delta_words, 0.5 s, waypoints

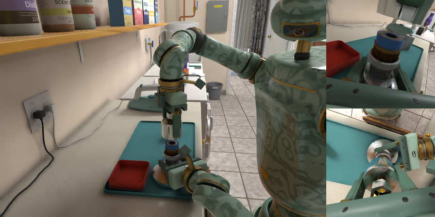R 16 300 574, 0 100 -1, 37 -1 -93, 61. L 14 416 572, -42 21 88, 90 0 43, 60. Base. Camera 470, -1 38 92, 100 3 0

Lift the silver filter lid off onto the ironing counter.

R right 4 down 29 away 98 cw 42 tipright 1 close 8 L right 1 down 1 away 1 tipaway 0 close 6 B500500500
